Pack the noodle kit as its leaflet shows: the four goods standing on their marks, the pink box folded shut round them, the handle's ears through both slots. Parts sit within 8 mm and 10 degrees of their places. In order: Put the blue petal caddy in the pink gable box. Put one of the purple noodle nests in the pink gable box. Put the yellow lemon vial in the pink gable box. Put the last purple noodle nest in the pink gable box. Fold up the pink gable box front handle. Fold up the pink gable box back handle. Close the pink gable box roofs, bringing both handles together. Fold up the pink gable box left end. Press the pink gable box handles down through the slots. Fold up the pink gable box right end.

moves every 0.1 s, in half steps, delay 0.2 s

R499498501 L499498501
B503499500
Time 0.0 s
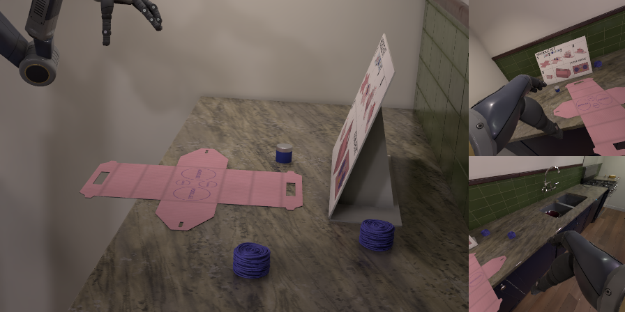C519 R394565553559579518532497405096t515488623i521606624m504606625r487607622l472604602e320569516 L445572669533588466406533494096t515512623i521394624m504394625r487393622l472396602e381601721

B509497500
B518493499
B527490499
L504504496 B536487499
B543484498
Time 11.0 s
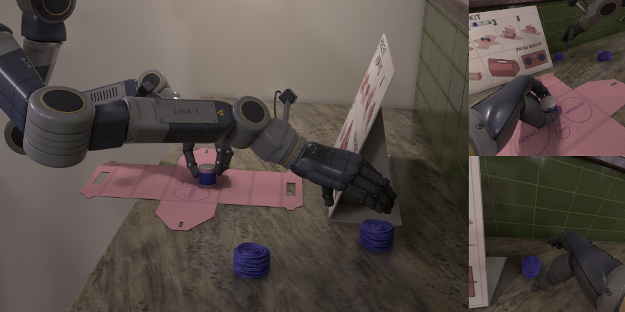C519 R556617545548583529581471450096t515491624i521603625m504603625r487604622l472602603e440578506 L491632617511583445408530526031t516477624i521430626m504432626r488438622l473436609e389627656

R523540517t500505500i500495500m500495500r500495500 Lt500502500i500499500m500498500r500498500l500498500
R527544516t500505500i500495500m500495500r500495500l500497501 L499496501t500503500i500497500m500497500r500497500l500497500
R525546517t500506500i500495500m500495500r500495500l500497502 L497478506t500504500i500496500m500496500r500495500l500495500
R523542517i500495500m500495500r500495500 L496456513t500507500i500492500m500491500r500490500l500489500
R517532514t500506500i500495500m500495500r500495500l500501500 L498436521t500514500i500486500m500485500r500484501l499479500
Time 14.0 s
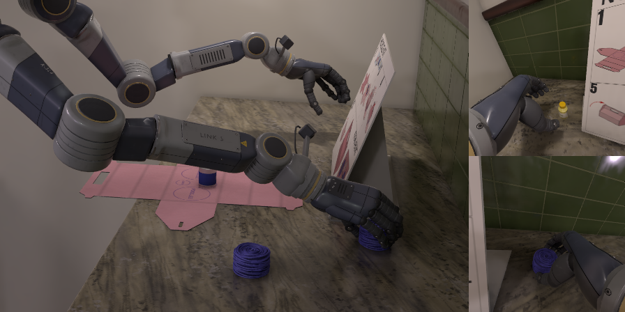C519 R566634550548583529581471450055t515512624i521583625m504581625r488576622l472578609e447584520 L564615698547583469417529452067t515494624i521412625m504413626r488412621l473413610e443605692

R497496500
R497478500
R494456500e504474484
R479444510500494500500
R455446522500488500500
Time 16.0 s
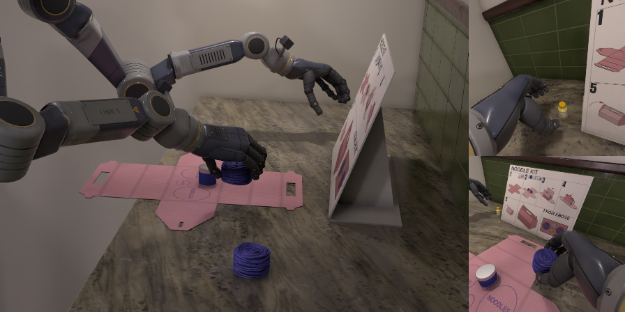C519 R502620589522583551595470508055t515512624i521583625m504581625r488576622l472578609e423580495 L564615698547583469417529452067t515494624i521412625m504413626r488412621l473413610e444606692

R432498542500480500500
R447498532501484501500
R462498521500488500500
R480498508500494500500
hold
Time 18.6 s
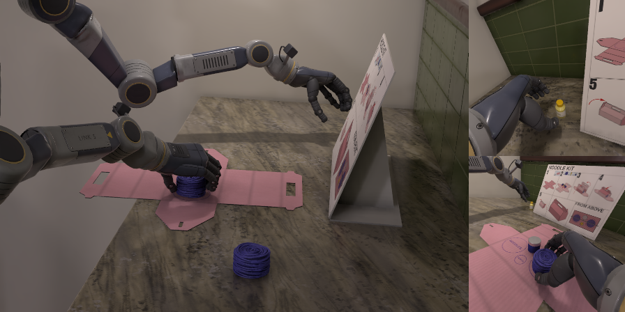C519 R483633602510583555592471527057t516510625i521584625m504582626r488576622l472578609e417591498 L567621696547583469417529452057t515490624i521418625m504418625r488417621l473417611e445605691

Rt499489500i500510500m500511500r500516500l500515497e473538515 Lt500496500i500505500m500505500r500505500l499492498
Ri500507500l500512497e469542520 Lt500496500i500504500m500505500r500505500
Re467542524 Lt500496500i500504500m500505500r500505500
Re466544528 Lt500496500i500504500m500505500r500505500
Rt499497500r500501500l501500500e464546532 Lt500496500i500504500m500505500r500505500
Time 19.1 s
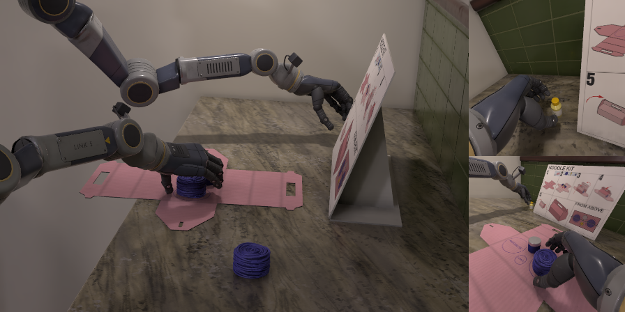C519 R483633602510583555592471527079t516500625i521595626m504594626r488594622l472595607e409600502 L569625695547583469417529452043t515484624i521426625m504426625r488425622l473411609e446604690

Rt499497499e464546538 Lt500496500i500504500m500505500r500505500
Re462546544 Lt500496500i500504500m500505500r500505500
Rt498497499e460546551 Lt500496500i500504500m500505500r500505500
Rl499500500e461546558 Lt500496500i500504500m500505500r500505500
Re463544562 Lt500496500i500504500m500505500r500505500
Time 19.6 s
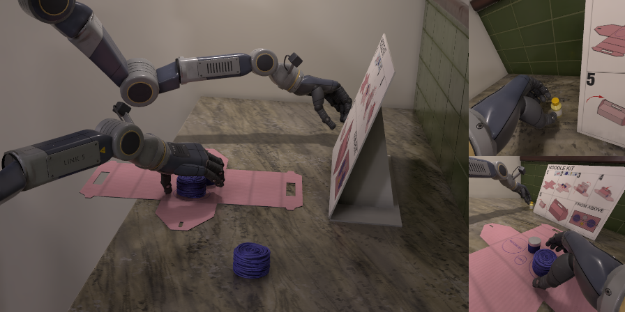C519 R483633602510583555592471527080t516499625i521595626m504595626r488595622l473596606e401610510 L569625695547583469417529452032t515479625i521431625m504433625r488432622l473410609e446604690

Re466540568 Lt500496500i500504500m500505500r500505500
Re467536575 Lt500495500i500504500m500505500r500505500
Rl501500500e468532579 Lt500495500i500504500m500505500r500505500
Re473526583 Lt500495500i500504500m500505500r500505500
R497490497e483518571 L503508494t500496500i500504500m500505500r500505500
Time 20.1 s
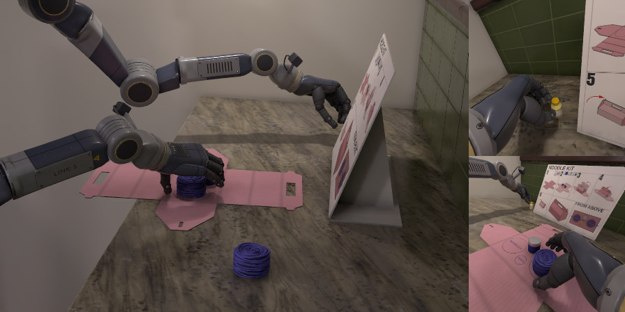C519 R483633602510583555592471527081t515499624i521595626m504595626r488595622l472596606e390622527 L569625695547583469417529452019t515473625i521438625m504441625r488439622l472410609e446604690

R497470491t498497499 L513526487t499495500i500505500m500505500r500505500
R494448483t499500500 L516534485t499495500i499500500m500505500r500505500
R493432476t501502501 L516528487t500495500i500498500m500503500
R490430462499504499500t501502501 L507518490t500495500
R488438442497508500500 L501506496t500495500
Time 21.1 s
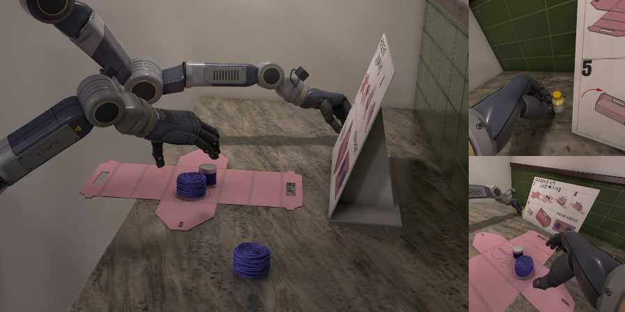C519 R480612583515584551593471520081t515499625i521595626m504595626r488595622l473596607e388625536 L573632692547583469417529452000t515459625i521441625m504449625r488449622l472410609e449603688

R485480402494514497500
R484482404494514500500 Lt500498500i500501500m500501500
R482480402494514500500 Lt500502500i499500500
R485480402494514497500e483482460 Lt500501500
R485480402494514497500e490486470
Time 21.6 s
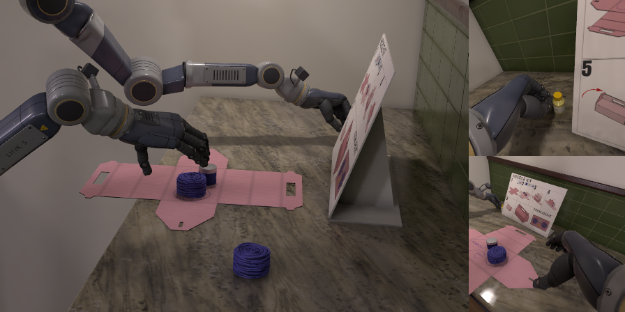C519 R477607556524586544595469509081t515499625i521595626m504595626r488595622l473596607e382623532 L573632692547583469417529452000t516454623i521444625m504451625r488449622l472410609e449603688

R484480404494514497500e506494489
R485480405496514499500e511496489
R486480409496514499500
R486482418494512500500
R489486432496510499500e506492480
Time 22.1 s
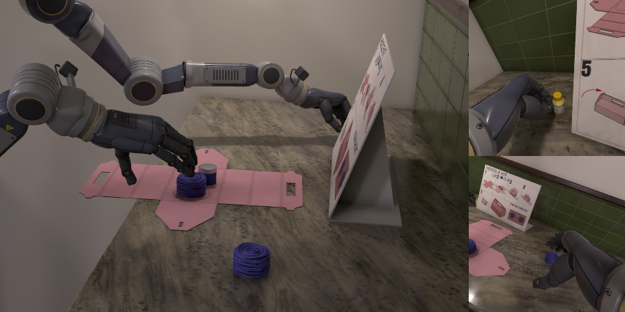C519 R473601529531588537594467497081t515499625i521595626m504595626r488595622l473596607e381621526 L573632692547583469417529452000t516456623i520444625m504451625r488449622l472410609e449603688

R490490450496508499500e511498492
R495494472
R497496489499502499500 Lt500497499i500502499
Lt500492497i500505498m500502499
Lt501489496i500506498m501503498
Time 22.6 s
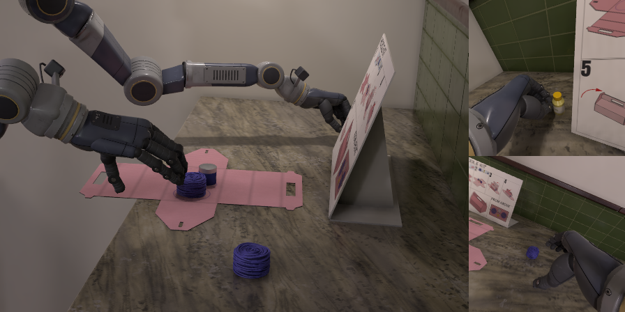C519 R471598512535589531594466491081t515499625i521595626m504595626r488595622l473596607e382618521 L573632692547583469417529452000t516456623i520444625m504451625r488449622l472410609e449603688

hold
L494488503t501495498i500502499m500499500r499497501
L486472508t499513502i500489501m499486502r499487502
L477456514t499531503i500474501m499468502r499468502
L470442513t499537503i500470501m500467501r499467500
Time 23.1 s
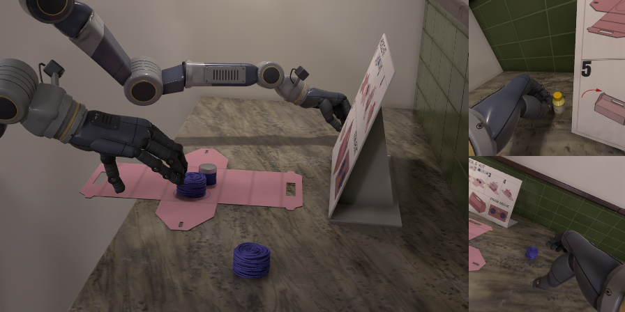C519 R471598512535588530593466491081t515499625i521595626m504595626r488595622l473596607e382619521 L573631692547583469417529452000t516454623i521444625m504451625r488448622l472410609e449603688

L473444501t500529500i500479500m501478499r500481499
L480458489m501489498r501492498
L489476483m500495499r501496498
hold
hold
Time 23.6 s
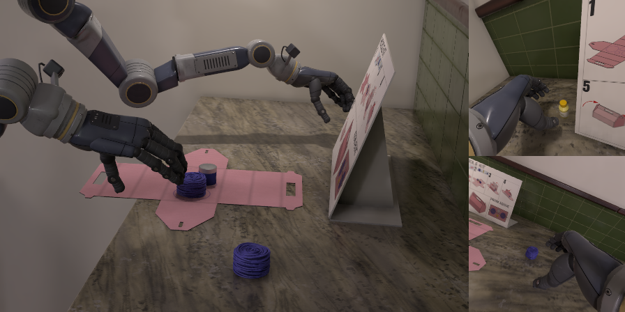C519 R471598512536588530593466491081t515499625i521595626m504595626r488595622l473596607e382619521 L567618693547583469417529452062t515492625i521414626m504416626r487416623l472410609e445605690

hold
hold
hold
hold
hold
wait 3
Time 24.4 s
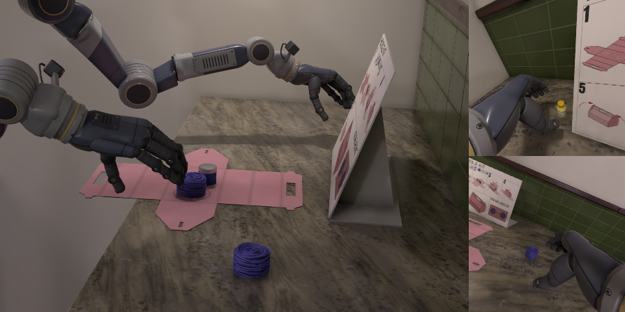C519 R471598512535588530593466491081t515499625i521595626m504595626r488595622l473596607e382619521 L567618692547583469417529452065t515493624i521413626m504413625r487412621l472410609e445605690

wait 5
L507516493t500494500i500503500m500505500r500505500l500504500
L520536486
L527550482i500503500m500505500r500505500l500504500
L528550480t500496500i500504500m500505500r500505500l500505500
L523542483t500496500m500505500r500505500l500505500
L516530487t500496500i500504500m500505500r500505500l500505500
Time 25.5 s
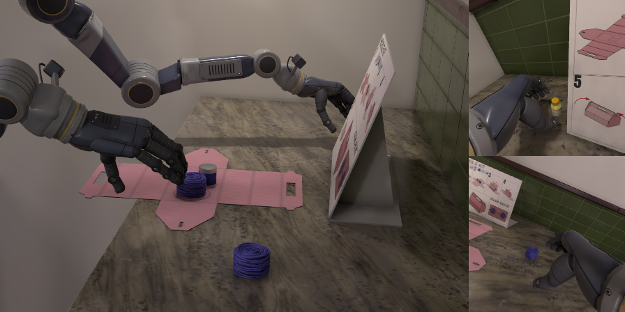C519 R471598512535588530593466491081t515499625i521595626m504595626r488595622l473596607e382619521 L571626689546583469417529452056t515488624i521416626m504418625r488417621l473415609e448604687

L506516494t500496500i500505500m500505500r500505500l500505500
Lt500496500i500505500m500505500r500505500l500505500
L497498500t500496500i500505500m500505500r500505500l500505500
Lt500496500i500506500m500505500r500505500l500505500
Lt500496500i500506500m500505500r500504500l500505500
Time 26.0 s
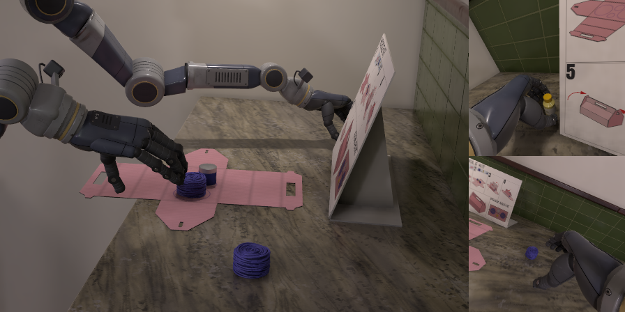C519 R471598512535588530593466491081t515499625i521595626m504595626r488595622l473596607e382619521 L575632686547583469417529452043t515482624i521423626m504426625r488425621l473423609e451603685

Lt500496500i500507500m500505500r500504500l500505500
Lt500496500i500507500m500505500r500504500l500505500
Lt500496500i500507500m500505500r500504500l500505500
Lt499496500i500507500m500505500r500504500l500505500
Lt499498500i500502499m500505500r500504500l500505500
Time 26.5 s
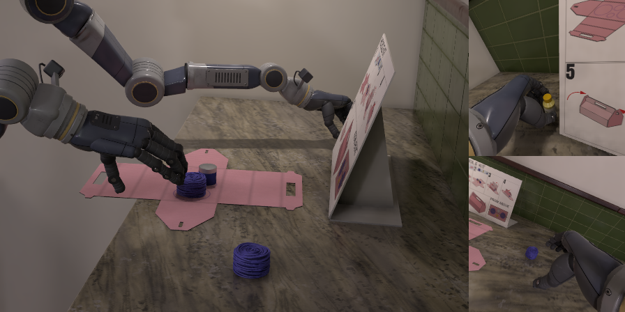C519 R471598512535588530593466491081t515499625i521595626m504595626r488595622l473596607e382619521 L575632686547583469417529452028t516477624i521433626m504434625r488432621l472431609e451603685

Lt499500500m500505500r500504500l500505500
Li500501499m500503500r500504500l500505500
Lt500492498i500506499m500500499r500508500l500505500
Lt501486497i500509499m500501499
Lt501482496i500510498m500503498
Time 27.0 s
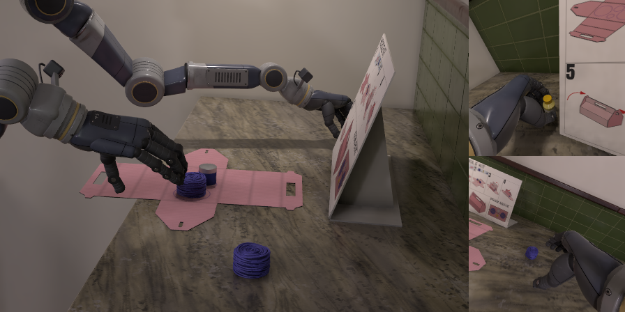C519 R471598512535588530593466491081t515499625i521595626m504595626r488595622l473596607e382619521 L575632686547583469417529452024t515476625i521436625m504438626r488439621l472439609e451603685

Lt501484496
Li499511497m500505498l500501500
hold
hold
hold
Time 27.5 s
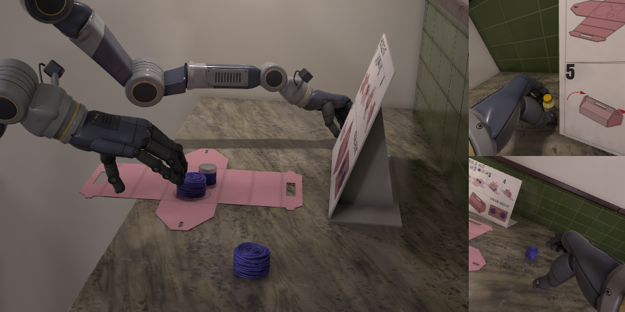C519 R471598512535588530593466491081t515499625i521595626m504595626r488595622l473596607e382619521 L575632686547583469417529452022t515474624i521436626m504438625r488444621l472442609e451603685

L499478501
L497452500
L492428497e504490513
L482418490e499494513
L455434471500498500500e480518503
L430460451500496500500
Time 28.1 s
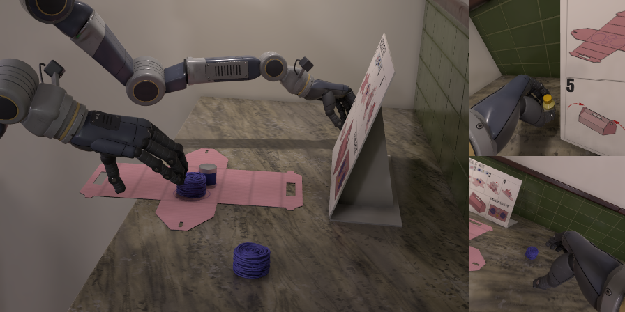C519 R471598512535588530593466491081t515499625i521595626m504595626r488595622l473596607e382619521 L574623686547583469417529452022t514474624i521436626m503438625r488444621l472442609e451602686

L416482443500494500500
L411494439
L410500437499496501500
L410502440499494501500
L410502437t503485496
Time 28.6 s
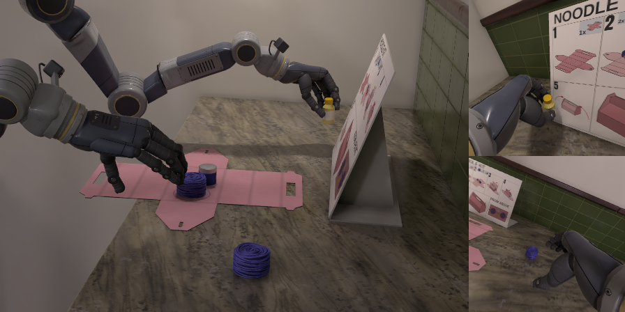C519 R471598512535588530593466491081t515499625i521595626m504595626r488595622l473596607e382618521 L554613672548583471419529448022t514474624i521436626m503438625r488444621l472442609e436615681

L410502437501496501500
L410502437501496501500
L408502439499496501500
L408502439499496501500
L411502439500496500500
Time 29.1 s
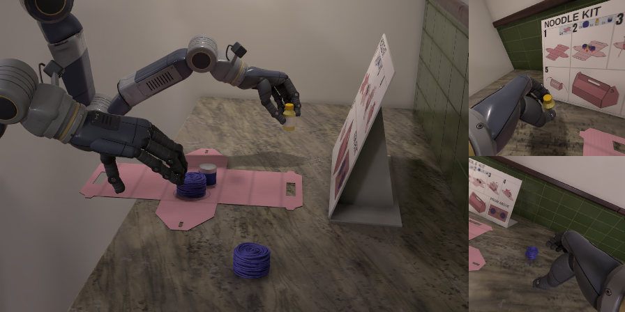C519 R471598512535588530593466491081t515499625i521595626m504595626r488595622l473596607e382618521 L532613657550583474422529445022t515474624i521436626m504438625r488444621l472442609e423623673

L411500439501496501500
L410502437501496501500
L410502437500496500500
L408502439499496501500
L408502439499496501500
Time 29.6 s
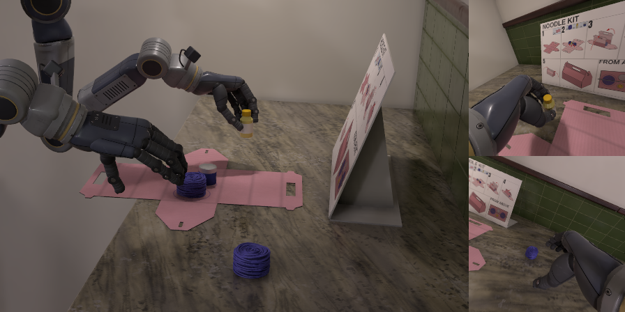C519 R471598512535588530593466491081t515499625i521595626m504595626r488595622l473596607e382618521 L508613641551583477425529441022t515474624i521436626m504438625r488444621l472442609e406627665

L411504439501496501500
L418510443501498501500
L428518450
L444520463500500500500
L461518474
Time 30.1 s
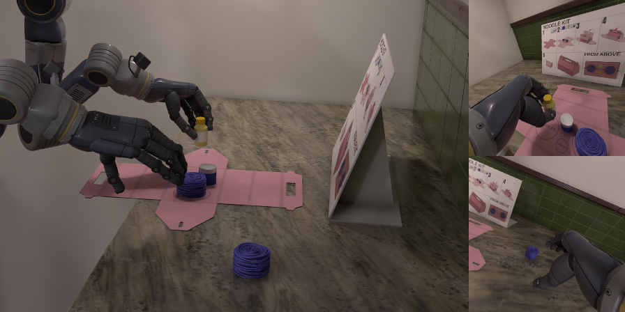C519 R471598512535588531593466491081t515499625i521595626m504595626r488595622l473596607e382618521 L484613625552583479428529437022t515474624i521436626m504438625r488444621l472442609e395627664

L480512486
hold
L499500501
hold
hold
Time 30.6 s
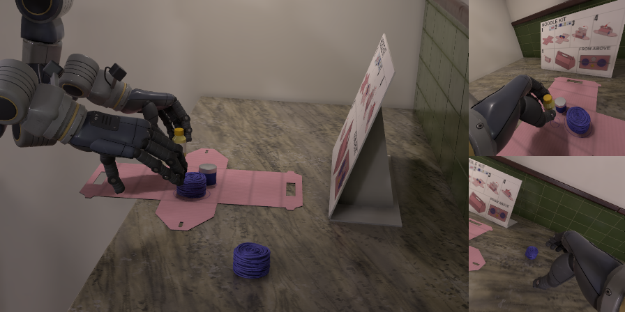C519 R471598512535588530593466491081t515499625i521595626m504595626r488595622l473596607e382618521 L476617618552583479428529437022t515474624i521436626m504438625r488444621l472442609e391627665

hold
L497500503
hold
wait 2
L501518501e479498496
L507538499e463494494
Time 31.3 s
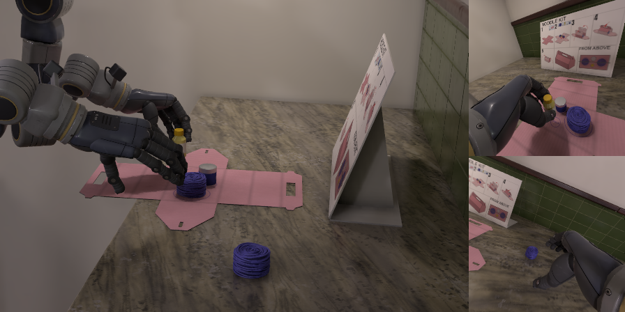C519 R471598512535588530593466491081t515499625i521595626m504595626r488595622l473596607e382618521 L476617619552583479428529437022t515474624i521436626m504438625r488444621l472442609e390627666

L507548499
L506546500
L503540503
L500530503
L499516501t501485496i499511496
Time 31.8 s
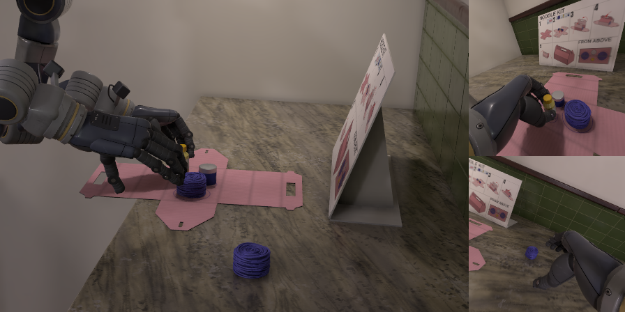C519 R471598512535588530593466491081t515499625i521595626m504595626r488595622l473596607e382618521 L478628618552583479428529437022t515474624i521436626m504438625r488444621l472442609e381625665

hold
L497500503
hold
Lt501488498i500508498m501503499
Lt500496500i500503500m500501500
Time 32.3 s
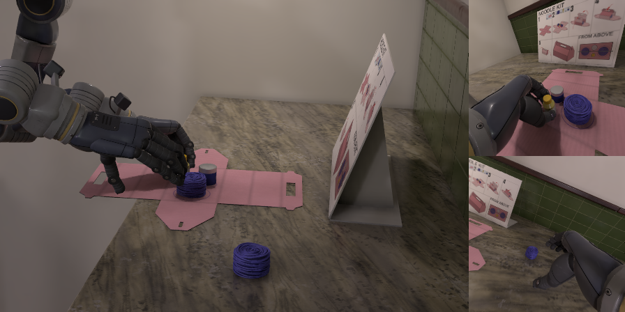C519 R471598512535588531593466491081t515499625i521595626m504595626r488595622l473596607e382618521 L478631618552583479428529437022t515474624i521437626m504438625r488444621l472442609e379624665

Lt500501500i500499500m500499500r500499500l500499500
Lt500502500i500498500m500498500r500497500l500497500
Lt500503499i500497499m500496499r500496500l500496500
Lt500504500i500496500m500495500r500495500l500495500
Lt501510499i500487499m500487500r500485500l500483500
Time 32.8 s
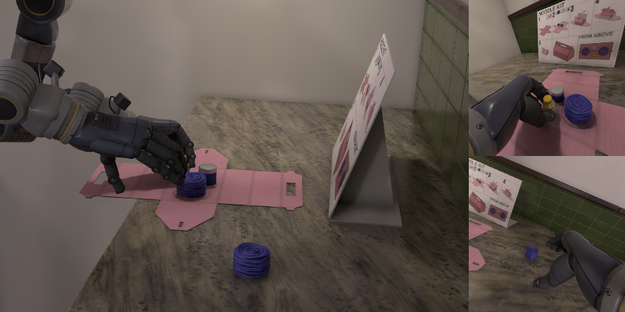C519 R471598512535588530593466491081t515499625i521595626m504595626r488595622l473596607e382618521 L478631618552583479428529437026t514477625i521435626m504437625r488442621l472440609e379624665

Lt501513500i500483500m500485501r500480501l500478500
Lt500510500m500486500l500484500
Lt500505500i500493500r500488500l501492500
Lt500501500m500496500l501495500
hold
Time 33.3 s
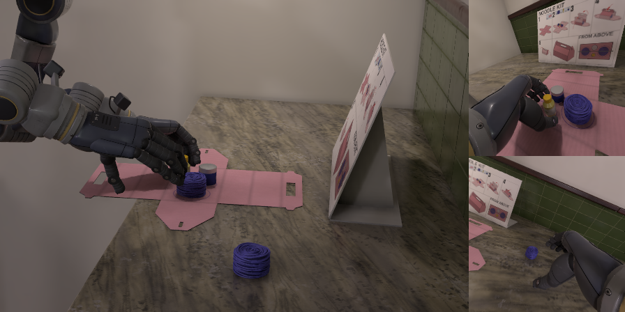C519 R471598512535588531593466491081t515499625i521595626m504595626r488595622l473596607e382618521 L478631618552583479428529437057t515490624i521417625m504419625r488421622l472418609e379624665

hold
Lr500499500
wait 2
L497496503
L493478504
L490456504
L487436501500502500500
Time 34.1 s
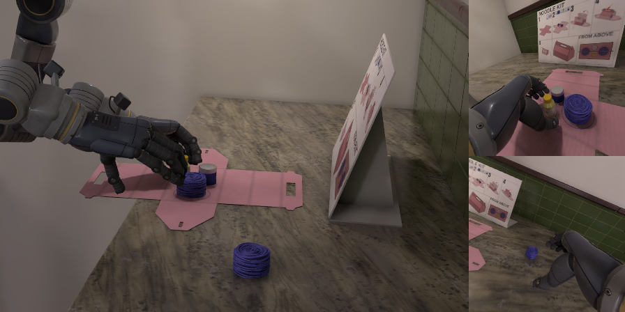C519 R471598512535588531593466491081t515499625i521595626m504595626r488595622l473596607e382618521 L478631618552583479428529437058t515490624i521417625m504417625r487416622l473414610e379624665

L489428491500506500500
L504444465500516500500
L523468432499528501500
L534488415501532501500
L537498410500534500500
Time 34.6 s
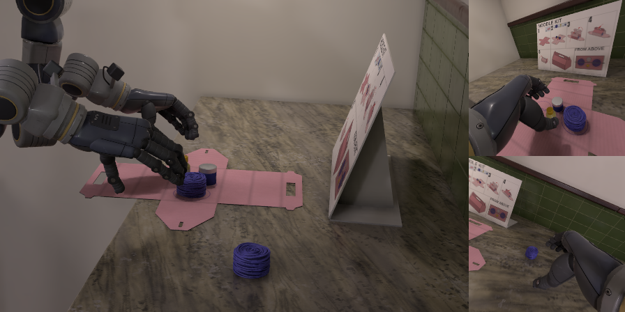C519 R471598512536588530593466491081t515499625i521595626m504595626r488595622l473596607e382618521 L476616615551583476424529442058t515490624i521417625m504417625r487416622l473414610e394627665

L537502410499536499500
L537502410499536499500
L539502408499534501500
L540502410499534501500
L540502410499536499500e569472485
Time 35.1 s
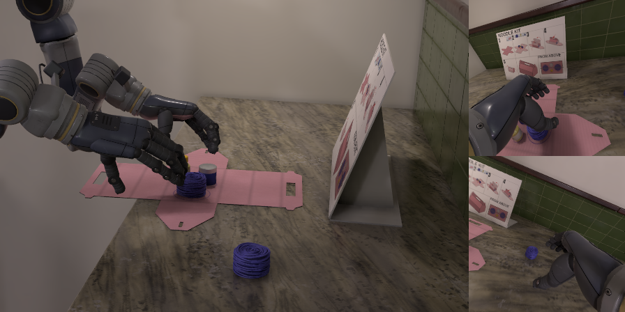C519 R471598512535588530593466491081t515499625i521595626m504595626r488595622l473596607e382619521 L486615589540583461410530469058t515490624i521417625m504417625r487416622l473414610e420625663

L540502410499536499500e568468483
L540502410497534500500e562464478
L542502408497534500500e558460474
L540504407497536500500e558456471
L540504410497534500500
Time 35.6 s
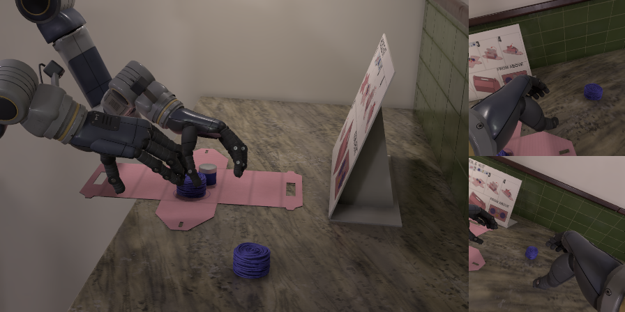C519 R471598512535588530593466491081t515499625i521595626m504595626r488595622l473596607e382618521 L497616563525583451404529500058t515490624i521417625m504417625r487416622l473414610e440616657

L536502417497532500500
L532500427497528500500
L524500445497522497500
L517500463497514497500
L509500483497506500500
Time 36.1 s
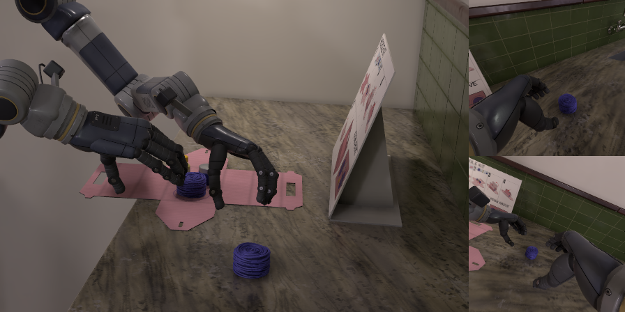C519 R471598512535588530593466491081t515499625i521595626m504595626r488595622l473596607e382618521 L507617539508583445408528529058t515490624i521417625m504417625r487416622l473414610e454603647

R497498503
hold
L497500503500500500500
hold
L499500501t500504500i500496500m500496500r500496500l500496499
L499508496t500512500i500488500m500487500r500488500l500492498
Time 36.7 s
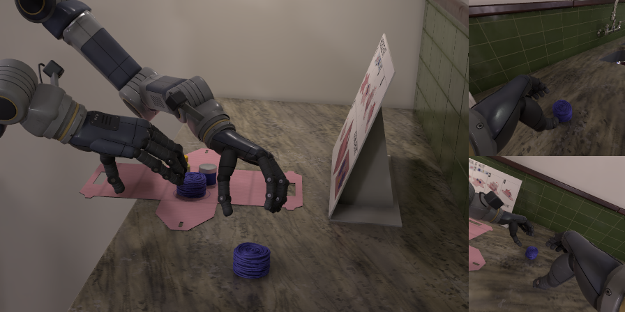C519 R471598512535588531593466491081t515499625i521595626m504595626r488595622l473596607e382619521 L509617533505583444411529535058t515490624i521417625m504417625r487416622l473414610e456600644

L499514493t500516501i500482500m500481500r500484500l500487495
L499510496t500514500l500489496
L497502500t500509499r500491500l500492496
Li500498500
hold
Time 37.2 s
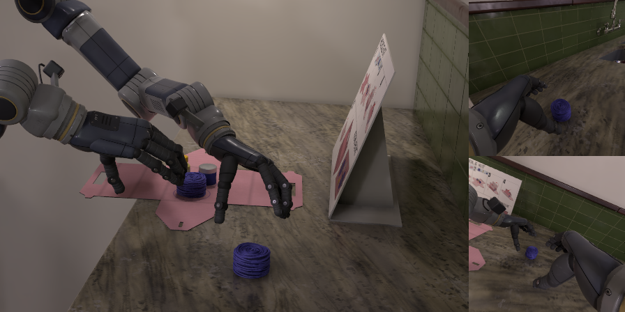C519 R471598512535588531593466491081t515499625i521595626m504595626r488595622l473596607e382619521 L510620532505583444411529535094t515507625i521398625m504398626r487400622l473401605e456600643

hold
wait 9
L500498503
hold
hold
hold
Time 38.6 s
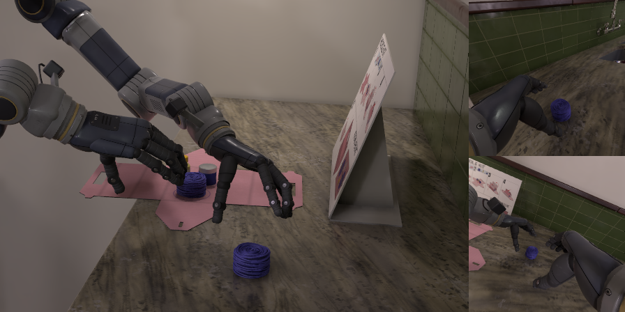C519 R471598512535588531593466491081t515499625i521595626m504595626r488595622l473596607e382618521 L510620532505583444411529535096t515509624i521399626m504397625r487396622l472398603e456600643

L499514490t500493501i500502500m500505500r500504500l500502501
L499534476i500502500
L499546467
L500550466t500496500m500505500r500504500e495490466
L500542472t500497500i500496498m500505500
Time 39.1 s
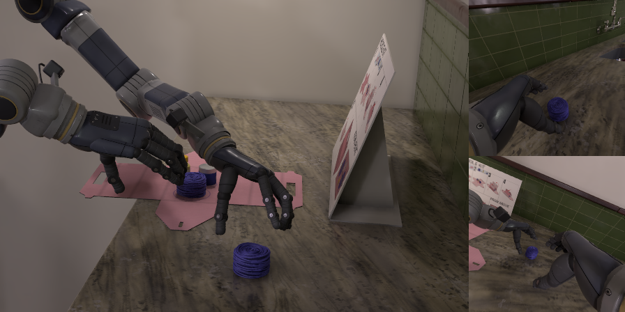C519 R471598512535588530593466491081t515499625i521595626m504595626r488595622l473596607e382618521 L510626527505583444411529535085t515503625i521404627m504402625r487400622l472399604e454600638

L500532480t500497500i500494498m500505500r500504500l500497498
L499516490t500497500i500491498m500505500r500504500
Lt500497500m500505500r500504500l500497498
Lt500497500m500505500r500504500
Lt500497500m500505500r500504500
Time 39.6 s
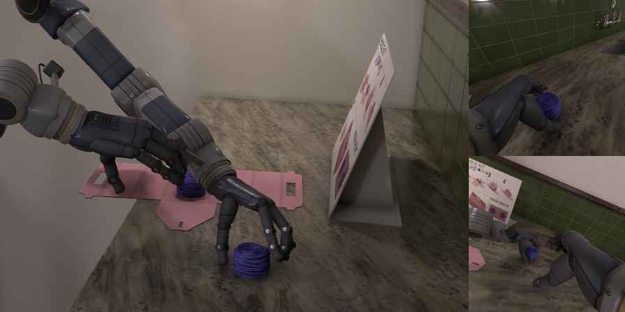C519 R471598512535588530593466491081t515499625i521595626m504595626r488595622l473596607e382619521 L510634522505583444411529535079t515499625i521401626m504409625r487405622l472397603e453598633

Lt500497500m500505500r500504500
Lt500497500m500505500r500504500
Lt500497500m500505500r500504500
Lt500497500m500505500r500504500
Lt500497500m500505500r500505500
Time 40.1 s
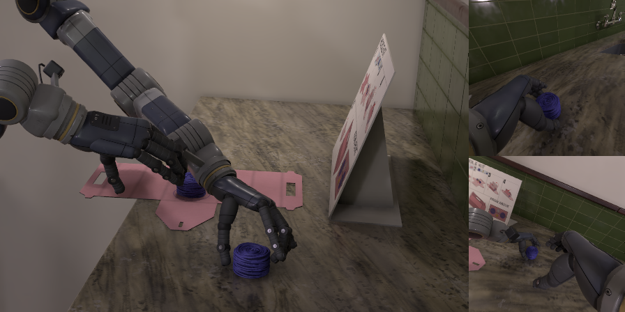C519 R471598512535588531593466491081t515499625i521595626m504595626r488595622l473596607e382619521 L510634522505583444411529534072t515494625i521398625m504417625r488412622l472396602e453598633

Lm500505500r500504500
Lt500497500m500502500r500505500
Lt500499500i500499500r500497500
Lt500494500i500502501m500502499
Lt500488500i500506502m500504499
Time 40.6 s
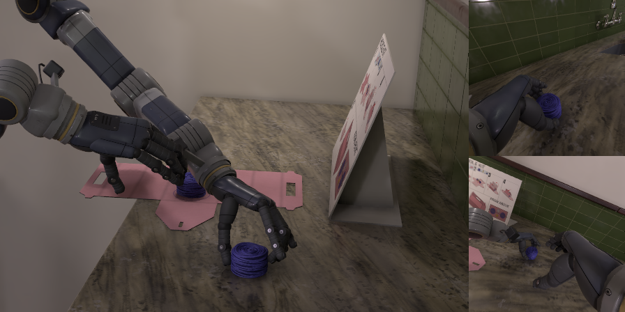C519 R471598512535588531593466491081t515499625i521595626m504595626r488595622l473596607e382619521 L510634522505583444411529534068t515492625i521398625m504421626r488418622l472396602e453598633

Lt500487499
Lt500488499i500505501m501506499r500501500
Li500503501m501509499
Li500503500m501511498r500503500
hold
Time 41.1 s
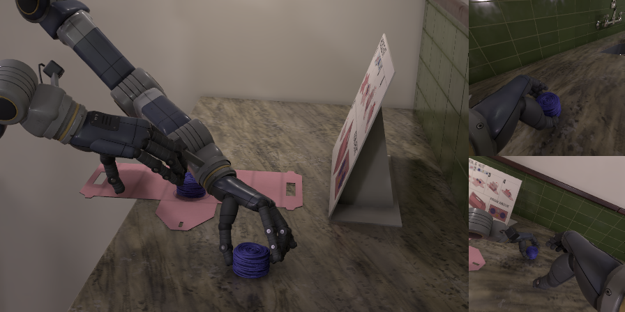C519 R471598512535588531593466491081t515499625i521595626m504595626r488595622l473596607e382619521 L510634522505583444411529534061t516487625i521405627m504418626r488414622l472396602e453598633

Lt499490499
hold
hold
L497474503
L497448503
L499426504
